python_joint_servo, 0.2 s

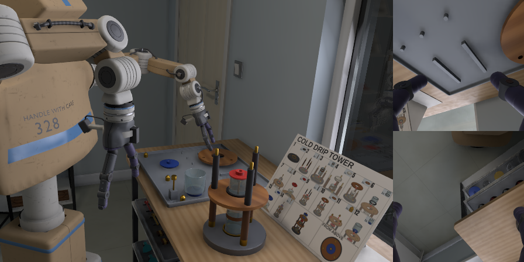R joints 125 22 -102 104 -84 31 80, 365 -183 320, 0 0 -100, 0 100 0, 126, tips 0 -74 146, 0 74 147. L joints 89 87 -97 98 -59 -8 16, 392 562 153, 41 4 -91, -12 99 -1, 73, tips 0 45 146, 0 -45 147. Torso joints 572. Base. Camera 694 -810 687, -25 91 -33, 96 27 5
right.servo_j([2.184, 0.391, -1.786, 1.811, -1.464, 0.545, 1.389])
right.gripper.move(0.126)
right.move_thumb(0.000, -0.074, 0.146)
right.move_index(0.000, 0.074, 0.147)
left.servo_j([1.560, 1.512, -1.688, 1.714, -1.026, -0.143, 0.283])
left.gripper.move(0.073)
left.move_thumb(0.000, 0.045, 0.146)
left.move_index(0.000, -0.045, 0.147)
torso.move(0.572)
base.move(0.000, 0.000, 0.000)

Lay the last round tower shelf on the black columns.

left.servo_j([1.500, 1.535, -1.705, 1.608, -0.959, -0.168, 0.350])
left.gripper.move(0.074)
left.move_thumb(0.000, 0.046, 0.146)
left.move_index(0.000, -0.045, 0.146)
